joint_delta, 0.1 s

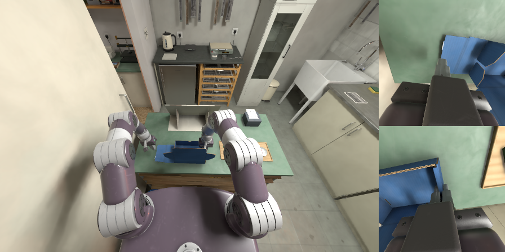R joints -10 63 24 71 1 24 11, 478 -113 927, -4 0 -100, -2 -100 0, 9. L joints 14 60 29 66 19 29 -32, 487 260 940, -1 -17 -99, -1 -99 17, 0. Torso joints 924. Base. Head 0 52. Camera 18 0 1793, 62 0 -79, 0 -100 0

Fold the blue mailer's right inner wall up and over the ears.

R499506500496504499496491 L488570484462409462591501
